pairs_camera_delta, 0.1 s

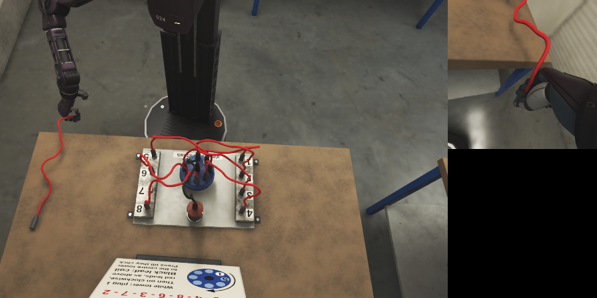R -621 -133 1409, 15 37 92, -71 69 -16, 9, tips 11 30 105, 18 51 107, 2 53 109, -8 34 55, -18 33 50. Base. Camera 2069, 8 -44 -90

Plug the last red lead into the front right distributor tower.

position x=+2 y=-17 z=-34 rotation rx=-7.8 ry=-2.8 rz=-1.6 grip=-9 thumb thumb_x=+1 thumb_y=+23 thumb_z=-9 index index_x=-1 index_y=-11 index_z=-3 middle middle_x=+2 middle_y=-12 middle_z=-5 little little_x=+0 little_y=+0 little_z=+0 | base forward=+0 left=+0 turn_left=+0.0
